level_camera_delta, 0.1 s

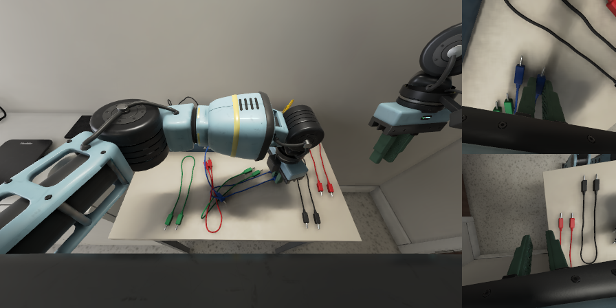R 350 305 215, 3 96 -29, -100 0 -9, 22. L 142 443 235, 1 100 0, 31 0 -95, 11. Base. Head 0 54. Camera 1263, 0 81 59, 100 0 0

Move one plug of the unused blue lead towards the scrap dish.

R500500500 L492473489500514500489 B500500500
